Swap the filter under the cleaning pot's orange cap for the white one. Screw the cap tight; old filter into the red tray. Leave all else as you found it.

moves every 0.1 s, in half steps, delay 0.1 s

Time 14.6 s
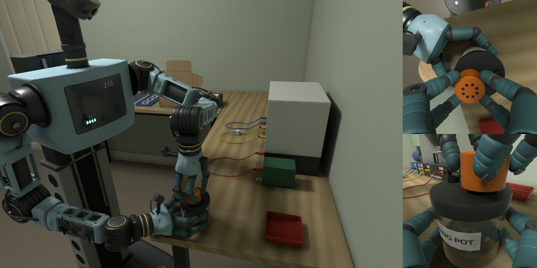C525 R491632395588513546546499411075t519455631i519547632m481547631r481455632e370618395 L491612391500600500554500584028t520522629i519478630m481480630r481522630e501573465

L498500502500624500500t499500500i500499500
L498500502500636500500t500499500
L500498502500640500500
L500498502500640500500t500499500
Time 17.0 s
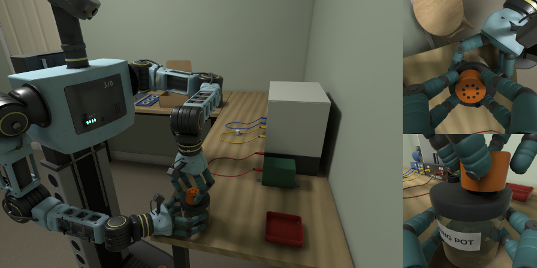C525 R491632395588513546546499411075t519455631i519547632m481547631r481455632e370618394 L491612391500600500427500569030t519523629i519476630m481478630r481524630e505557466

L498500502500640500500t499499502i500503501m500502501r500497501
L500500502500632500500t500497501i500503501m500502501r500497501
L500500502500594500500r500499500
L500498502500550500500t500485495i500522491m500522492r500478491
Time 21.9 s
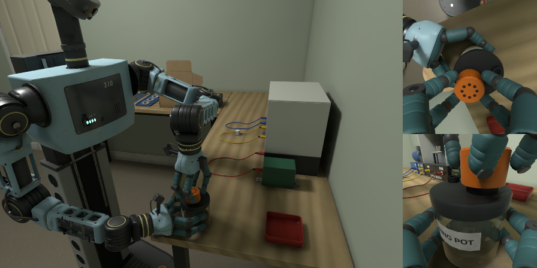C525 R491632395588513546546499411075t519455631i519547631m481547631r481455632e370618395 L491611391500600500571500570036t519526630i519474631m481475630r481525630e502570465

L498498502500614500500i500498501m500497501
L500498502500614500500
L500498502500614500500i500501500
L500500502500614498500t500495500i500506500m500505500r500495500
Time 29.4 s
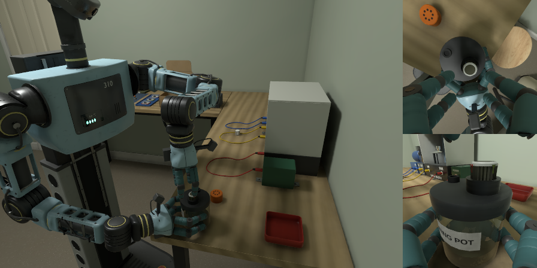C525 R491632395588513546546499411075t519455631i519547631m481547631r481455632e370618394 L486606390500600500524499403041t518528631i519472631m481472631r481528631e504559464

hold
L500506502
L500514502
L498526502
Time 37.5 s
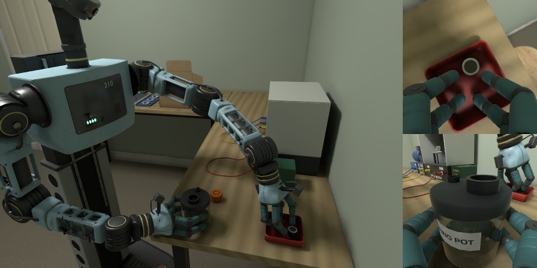C525 R491632395588513546546499411075t519455631i519547631m481547631r481455632e370618395 L553636383527593474430500429032t518524631i519476631m481484629r481514629e502568463

Ri502438476m502438476r502558477 Lm500495501r500506501
Ri502438477m502438477r502558478
Ri502438477m502439477r502558478
Ri502438477m502439477r502558478
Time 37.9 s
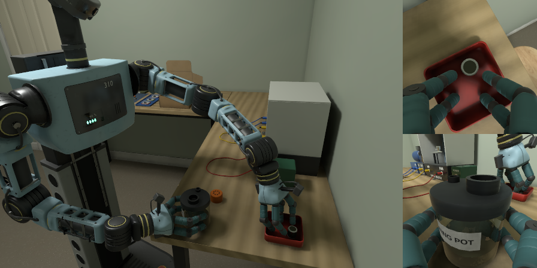C525 R491632395588513546546499411075t519455631i519547631m481547632r481455632e370618395 L553636383527593474430500429033t518524631i519475631m481477631r481523631e502568463

Ri502438476m502438476r502558477
Ri502438476m502438476r502558477
Ri502438476m502438476r502558477
Ri502438477m502439477r502558478
Ri502438477m502439477r502558478 L498492500
Ri502438477m502439477r502558478 L498482500
Ri502438477m502439477r502558478 L497462506498498498500
Ri502438476m502438476r502558477 L496442518495498493500
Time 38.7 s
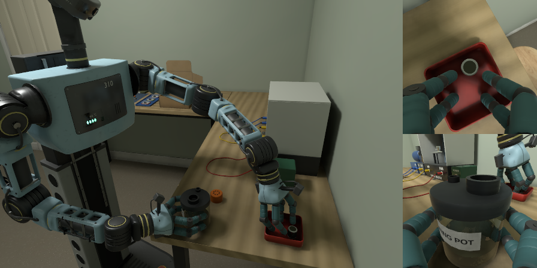C525 R491632395588513546546499411075t519455631i519547631m481547631r481455632e370618395 L553634383527593474430500429033t518524631i519475631m481476631r481524631e503567464

Ri502438476m502438476r502558477 L498432544484494482500t500504500i500497500m500496500r500504500
Ri502438476m502438476r502558477 L494436582471490469500
Ri502438477m502439477r502558478 L488448613464486460500
Ri502438477m502439477r502558478 L481460631462484458500
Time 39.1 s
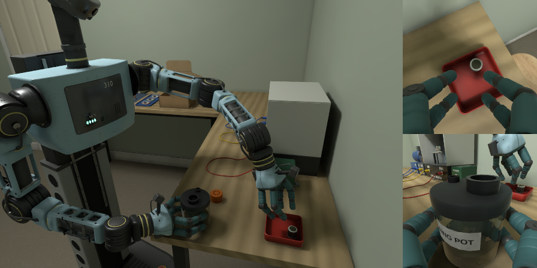C525 R491632395588513546546499411075t519455631i519547631m481547631r481455632e370618395 L553625389536588468432501426037t518527631i519474631m481474631r481526631e508564478

Ri502438477m502439477r502558478 L478470636470482463500
Ri502438477m502439477r502558478 L480474635477482470500
Ri502438477m502439477r502558478 L484478635488480479500
Ri502438477m502439477r502558478 L486484635497480488500
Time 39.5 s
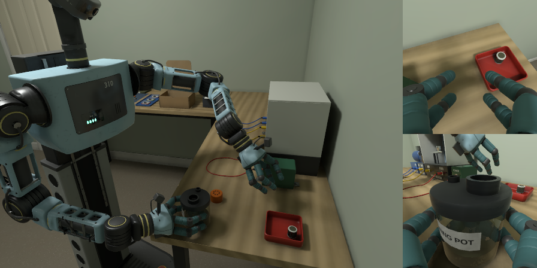C525 R491632395588513546546499411075t519455631i519547631m481547631r481455632e370618394 L550618414560568457441501419040t518528631i519472631m481472631r481528631e505563514

Ri502438477m502439477r502558478 L488486637505478494500
Ri502438477m502439477r502558478 L488488637508478499500
Ri502438476m502439476r502558477 L490492642510476501500
Ri502438476m502438476r502558477 L490494642510476501500m500493502
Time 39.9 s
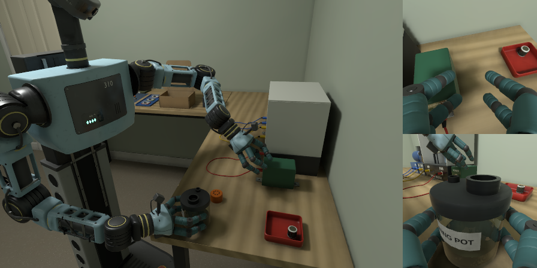C525 R491632395588513546546499411075t519455631i519547631m481547631r481455632e370618394 L548615434567566464450503413040t518528631i519472631m481478630r481528631e500561527

Ri502438476m502438476r502558477 L490494640512476501500m500497501
Rt500542491i502438477m502439477r502558478 L488496637514476503500
Ri502439477m502439477r502558478 L488496637515476510500
Ri502439477m502439477r502558478 L488496637517476514500
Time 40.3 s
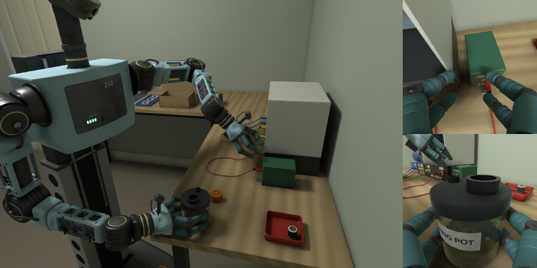C525 R491632395588513546546499411075t519455631i519547631m481547631r481455632e370618394 L547614461570568479464508407040t518528631i519472631m481472631r481528631e486554544

Rt500543490i502438476m502438476r502558477 L490498638518476518500
Ri502438476m502438476r502558477 L490500638518476518500e431472547
Ri502438476m502438476r502558477 L490502638517476514500
Ri502438476m502438476r502558477 L488502637515474510500
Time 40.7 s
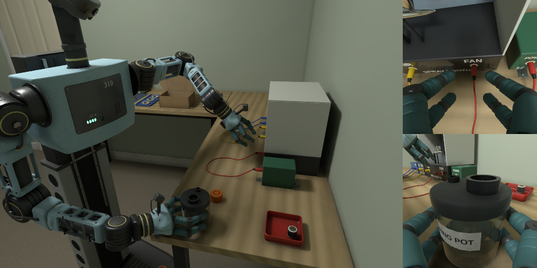C525 R491632395588513546546499411075t519455631i519547631m481547631r481455632e370618394 L545614482566575493474514404040t518528631i519472631m481472631r481528631e476549551

Ri502438477m502439477r502558478 L486506637514474505500
Ri502439477m502439477r502558478 L486506637514476503500
Ri502439477m502439477r502558478 L488510636511478509500e434480519
Ri502439477m502439477r502558478e501500506 L490510636506478519500e442480514
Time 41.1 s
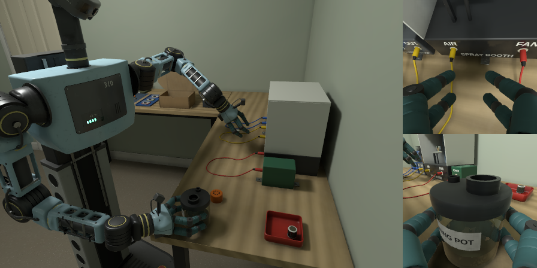C525 R491632395588513546546499411075t519455631i519547631m481547631r481455632e371618394 L543616509562578510489521403040t518528631i519472631m481472631r481528631e461543557

Ri502439477m502439477r502558478 L492516636498478538500e463484508
Rt500542491i502439477m502439477r502558478 L494518638488478559500e492488501
Ri502439477m502439477r502558478 L495522626478482574500
Ri502439477m502439477r502558478 L497526606470486577500
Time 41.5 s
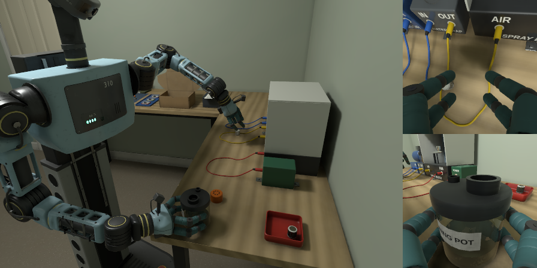C525 R491632395588513546546499411075t519455631i519547631m481547631r481455632e371618395 L542619530545588516496520402040t518528631i519472631m481472631r481528631e456541558

Ri502438476m502439476r502558477 L496528574471490565500
Ri502438476m502438476r502558477 L497526546477494546500
Rt500543490i502438476m502438476r502558477 L498520524487496527500
Ri502438476m502438476r502558477 L497510512
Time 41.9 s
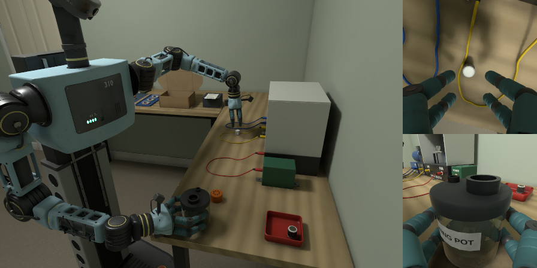C525 R491632395588514546546499411075t519455631i519547631m481547631r481455632e371618395 L541624546503600501498501400040t518528631i519472631m481472631r481528631e467545555

Ri502438476m502438476r502558477
Ri502438476m502439476r502558477
Ri502439477m502439477r502558478
Ri502439477m502439477r502558478 L498498498
Rt499542491i502439477m502439477r502558478
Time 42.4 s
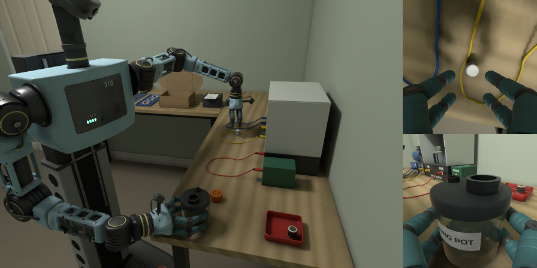C525 R491632395588513546546499411075t519455631i519547631m481547631r481455632e371618395 L541625547500600500499500400040t518528631i519472631m481472631r481528631e468545555

Ri502439477m502439477r502558478
Ri502439477m502439477r502558478 L498498498
Ri502438477m502439477r502558478
Ri502438476m502438476r502558477
R498500500500500500500t500543490i502438476m502438476r502558477
Ri502438476m502438476r502558477
Ri502438476m502438476r502558477
Ri502439477m502439477r502558478 L498500498
Rt500542491i502439477m502439477r502558478 L494508497
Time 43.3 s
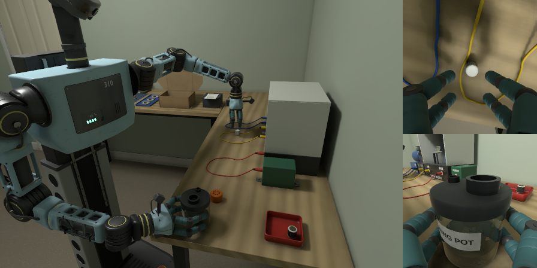C525 R491632395588514546546500411075t518455631i519547631m481547631r481455632e371618395 L541625547500600500499500400040t518528631i519472631m481472631r481528631e468545555

Ri502439477m502439477r502557478 L490520495
Ri502439477m502439477r502557478 L486536495
Ri502439477m502439477r502558478 L486548495500500502500t500494500i500507500m500507500r500494500
Ri502438476m502439476r502558477 L488546495t500487500i500513500m500513500r500488500
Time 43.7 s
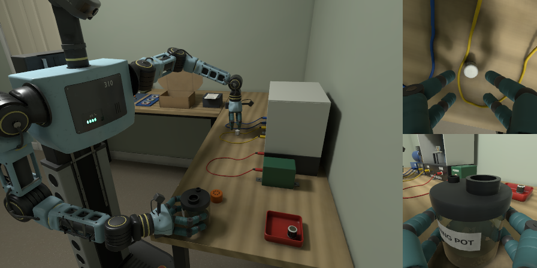C525 R491632395588514546546500411075t518455631i519547631m481547631r481455632e371618395 L539631546500600500499500400038t518528631i519473631m481473631r481527631e469546554

Ri502438476m502439476r502558477 L492536497r500488500
Ri502438476m502438476r502558477 L496520498t500489497i500516495m500516495r500484495
Ri502439477m502439477r502558478 Lt500477488i500535480m500534480r500465481
Ri502439477m502439477r502558478 Lt500467479i500548462m500544464r500456465
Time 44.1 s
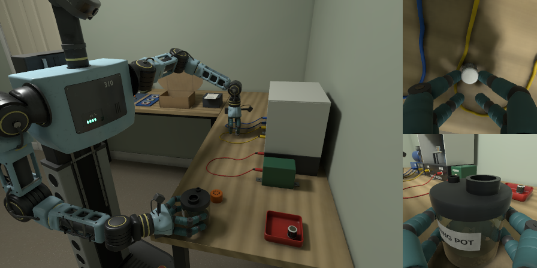C525 R491632395588514546546500411075t518455631i519547631m481547631r481455632e371618395 L539635546499600500499500400019t518518631i519482631m481487630r481513629e471546554

Ri502438476m502439476r502558477 Lt500470482i500544468m500533475r500467475
Ri502438476m502438476r502558477 Lt500471484m500529478r500471478
Rt500543490i502438476m502438476r502558477
Ri502438476m502439476r502558477 Lm500529478
Ri502439476m502439476r502558477 L498498500
Ri502439477m502439477r502558478 L498488500
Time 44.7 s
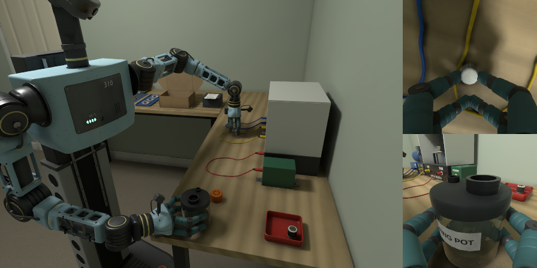C525 R491632395588514546546500411075t518455631i519547631m481547631r481455632e371618395 L538636546499600500499500400016t518516630i519483631m481495626r481505626e471546554

Rt500542491i502439477m502439477r502557478 L496474496502498496500
Ri502439477m502439477r502557478 L492452481510494485500
Ri502439477m502439477r502557478 L486432462515490469500t500472485i500543469m500528479r500472479e435472522
Ri502439477m502439477r502558478 L475426431519482452500e417466524
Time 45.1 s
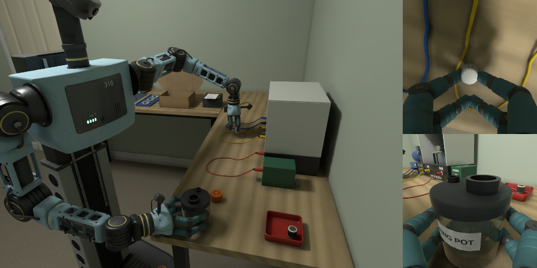C525 R491632395588514546546500411075t518455631i519547631m481547631r481455632e371618395 L538629544507600504502504400016t518516630i519483631m481495626r481505626e465543556

Ri502439477m502439477r502558478 L466428404516474441500e420470518
Ri502438476m502439476r502558477 L460438381505468448500e440480512
Ri502438476m502439476r502558477 L459446371491466467500
Rt500543490i502438476m502439476r502558477 L461456369479466490500
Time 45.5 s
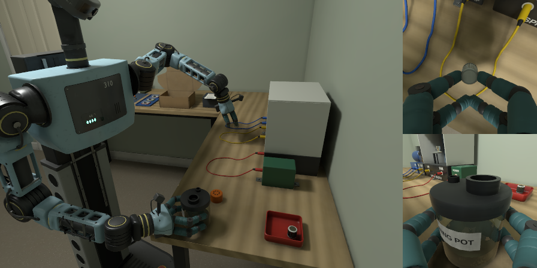C525 R491632395588513546546500411075t518455631i519547631m481547631r481455632e371618395 L532618526534593514521507402016t518516630i519483631m481495626r481505626e454540558

R498500500i502439476m502439476r502558477 L463464370473466507500
Ri502439477m502439477r502558478 L463470370472466519500t501473486i500543470m500528480r500472480
Rt500542491i502439477m502439477r502557478 L463472370473464525500
Ri502439477m502439477r502557478 L461474367475464526500
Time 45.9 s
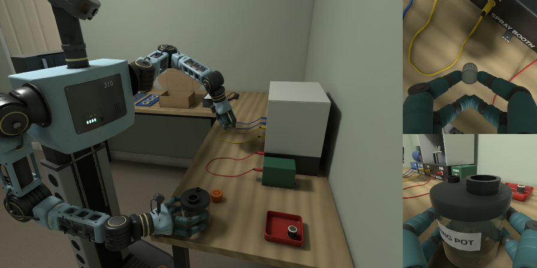C525 R491632395588514546546500411075t518455631i519547631m481547631r481455632e371618395 L526612504526596506540494409016t519516630i519483631m481495626r481505626e462543557

Ri502439477m502439477r502557478 L461476365479462524500
Ri502439477m502439477r502558478 L459478365484462522500t499474487i500541472m500526481r500474481
Ri502439477m502439477r502558478 L459480365486462519500t499475488i500540473m500525482r500475482
Ri502439477m502439477r502558478 L459482365487462513500i500540474m500525483
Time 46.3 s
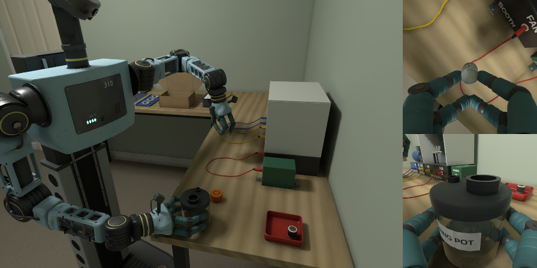C525 R491632395588514546546500411075t518455631i519547631m481547631r481455632e371618395 L520608481513599500561492421016t518516630i519483631m481495626r481505626e478548550

Rt500543490i502438476m502439476r502558477 L457484365487462507500t500476488i500539474m500524483r500476483
Ri502438476m502438476r502558477 L457486367488462503500i500539475m500524484r500476484e589526419
Ri502438476m502439476r502558477 L457486367486462501500e581522412
Ri502439477m502439477r502558478 L457486369482460496500t500477489i500538476m500523484r500477484e571518411
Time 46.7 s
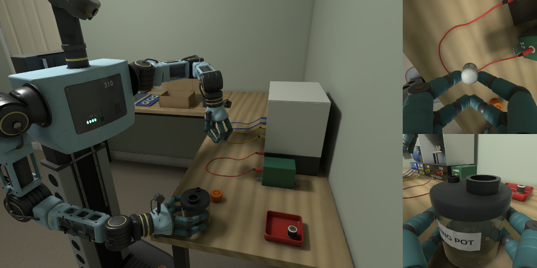C525 R491632395588514546546499411075t519455631i519547631m481547631r481455632e371618395 L513606458511599495577488437016t518516630i519483631m481495626r481505626e494553536

Ri502439477m502439477r502557478 L457488369477460494500e562520408
Rt500542491i502439477m502439477r502557478 L457490369471462491500m500523485r500477485e551522409
Ri502439477m502439477r502557478 L457492369467462491500e545520410
Ri502439477m502439477r502557478 L457494367463464492500
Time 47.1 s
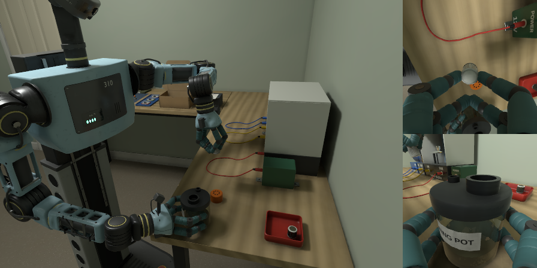C525 R491632395588514546546499411075t519455631i519547631m481547631r481455632e371617395 L506604436518597484588477459016t518516630i519483631m481495626r481505627e504557520

Ri501439477m501439477r502558478 L457494369460464496500
Ri501439477m501439477r502558478 L457496367462464502500
Rt500543490i501439476m501439476r502558477 L459496367471464511500
Ri501438476m501439476r501558477 L461500365488464521500
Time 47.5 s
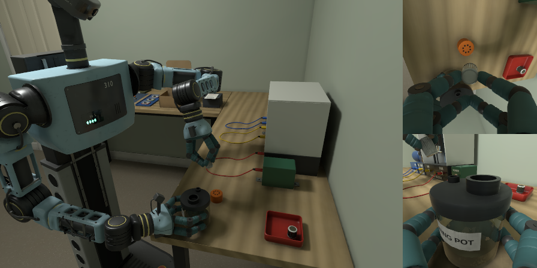C525 R491632395588514546546499411075t519455631i519547631m481547631r481455632e371618395 L499604413523592469594471484016t518516630i519483631m481495626r481505627e509561502

Ri501438476m501439476r501558477 L463502368509464531500
Ri501439477m501439477r502558478 L466506378530468537500
Rt500542491i501439477m501439477r502557478 L470508396544472539500
Ri501439477m501439477r502557478 L477508427543480531500
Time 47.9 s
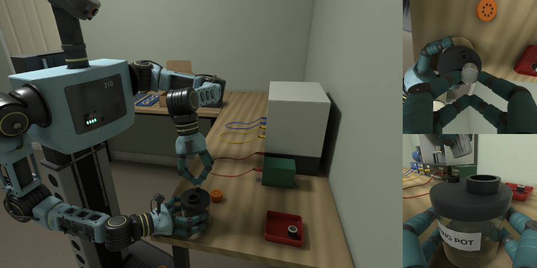C525 R491632395588514546546499411075t519455631i519547631m481547631r481455632e371618395 L493605392509598485600491501016t518516630i519483631m481495626r481505627e507563473

Ri501439477m501439477r502557478 L485508454534486522500
Rt500543491i501439477m501439477r501558478 L492506479
Rt500543490i501438476m501439476r501558477
Ri501438476m501438476r501558477
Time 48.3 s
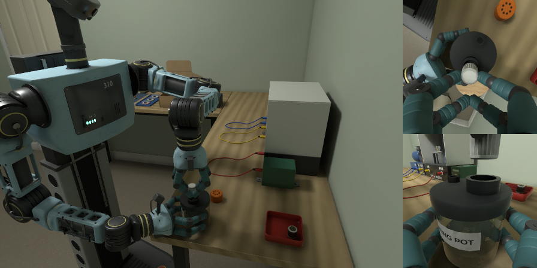C525 R491632395588513546546499411075t519455631i519547631m481547631r481455632e371618395 L491606386499600500600501506016t518516630i519483631m481495626r481505627e502561461

Ri501438476m501438476r501559476
Ri501438476m501438476r501558476
Ri501438476m501438476r501558476
Ri501438476m501438476r501558477
Ri501438476m501439476r501558477 L500500502t501478490i499537476m500522485r500478485
Ri501439477m501439477r501558478
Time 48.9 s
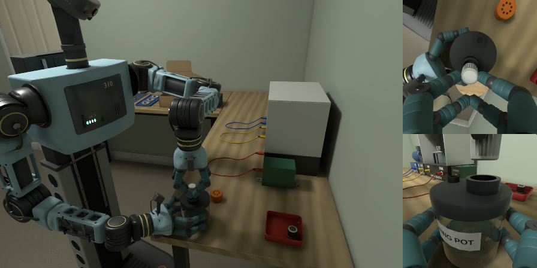C525 R491632395588513546546499411075t519455631i519547631m481547631r481455632e371618395 L491606386500600500600500506017t518516630i519483631m481495626r481505627e503561461

Ri501439477m501439477r502558478 L500500502
Ri501439477m501439477r502558478 L500500502
Ri501439477m501439477r502558478
Ri501439477m501439477r502558478
Ri501439477m501439477r502558478
Ri501439477m501439477r502558478 L498502502
Ri501439477m501439477r502558478 L500506500498500502500
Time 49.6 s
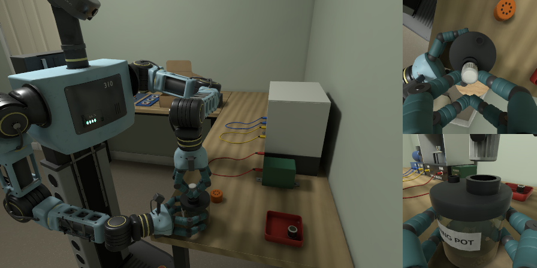C525 R491632395588513546546499411075t519455631i519547631m481547631r481455632e371618395 L491606386500600500600500506017t519516630i519483631m481495626r481505627e503562461

Ri501439477m501439477r502558478 L500510500
Ri501439476m501439476r502558477 L500512500496500502500
Ri501439477m501439477r502558478 L498514500
Ri501439477m501439477r502558478 L498514502498500502500
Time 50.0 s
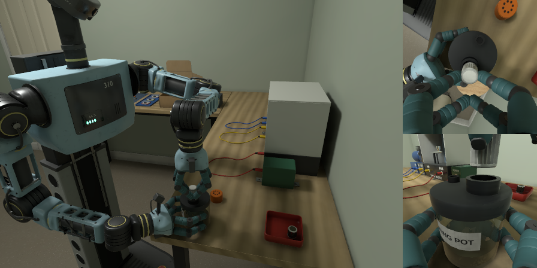C525 R491632395588514546546499411075t519455631i519547631m481547631r481455632e371618395 L491607386499600499600501506017t519516630i519483631m481495626r481505627e503562462

Ri501439477m501439477r502558478 L500512502500494502500
Ri501439477m501439477r502558478 L502510502500482500500
Ri501439477m501439477r502558478 L504510500500472500500
Ri501439477m501439477r502558478 L504510502500466500500
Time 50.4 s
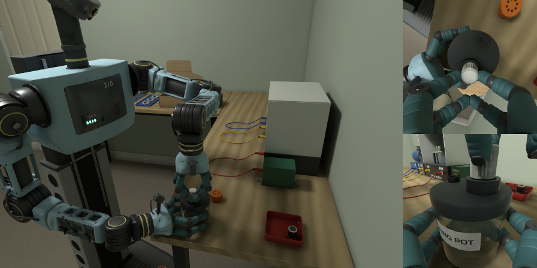C525 R491632395588514546546499411075t519455631i519547631m481547631r481455632e371618395 L492610386498600498599502512017t519516630i519483631m481495626r481505627e503564463

Ri501439476m501439476r502558477 L504512502500466500500
Ri501439476m501439476r502558477 L504514502498464500500
Ri501439476m501439476r502558477 L504516502498464498500i500538476m500523485r500477485
Ri501439477m501439477r502558478 L504516502500464500500
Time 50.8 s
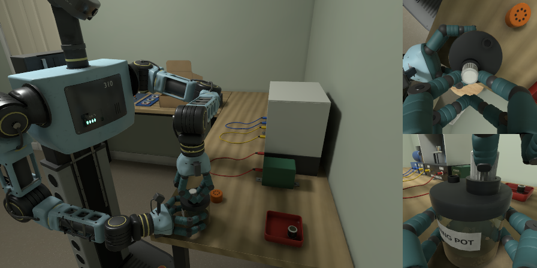C525 R491632395588514546546499411075t519455631i519547631m481547631r481455632e371618395 L493611387499600497595502532016t519516630i519484631m481495626r481505627e503565463

Ri502439477m502439477r502557478 L504516502500464500500
Rt500542491i502439477m502439477r502557478 L504518502500464500500
Rt500543491i502439477m502439477r502558478 L504518502500464498500
Rt500543490i501439476m501439476r502558477 L504518502500464498500t500477490i500538475m500523484r500476484
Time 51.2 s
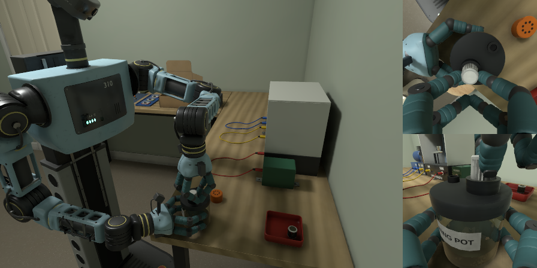C525 R491632395588513546547500412075t519455631i519547631m481547631r481455632e371618395 L493612387499600497586502551016t519516630i519484630m481495627r481505627e503566464

Ri501438476m501438476r502558476 L504516502498470498500
Rt500544490i501438476m501438476r501559476
Rt500543490i501438476m501438476r502558476 L500512500498492500500
Ri501438476m501439476r502558477
